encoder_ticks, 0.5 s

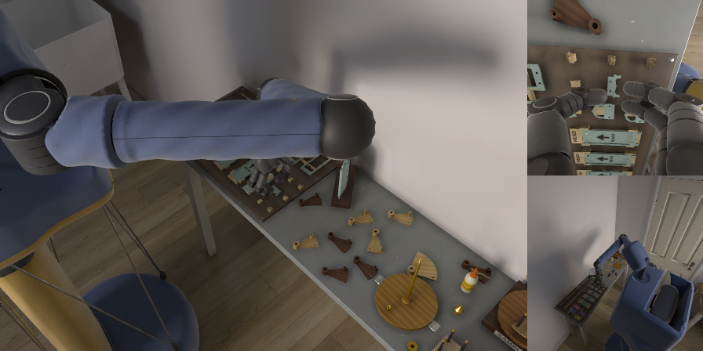R joints 94 40 -123 119 -62 -12 -21, 601 -218 840, 0 -1 -100, -99 -10 0, 21, tips 0 -23 158, 15 21 160, -15 21 160. Torso joints 795. Base. Camera 57 -1063 2033, 34 56 -75, 82 -57 -5
3114,2508,645,3397,1347,1910,1804,21,0,-23,158,15,21,160,-15,21,160,795,0,0,2048

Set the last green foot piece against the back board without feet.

3118,2509,637,3397,1352,1906,1801,21,0,-23,158,15,21,160,-15,21,160,789,0,0,2048
